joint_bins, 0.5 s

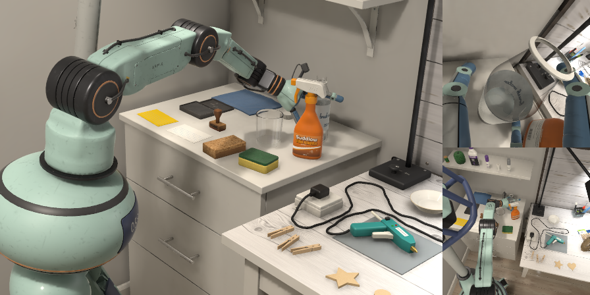R joints -60 78 41 96 -57 23, 525 596 91, 89 -3 -46, -3 -100 0, 142, tips 0 -82 147, 71 41 147, -71 41 147. Torso joints 282. Camera 348 -1417 870, -6 91 -41, 100 7 2

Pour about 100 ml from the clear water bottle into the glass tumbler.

128 128 128 128 128 128 179 128 150 134 111 118 132 145 118 132 128
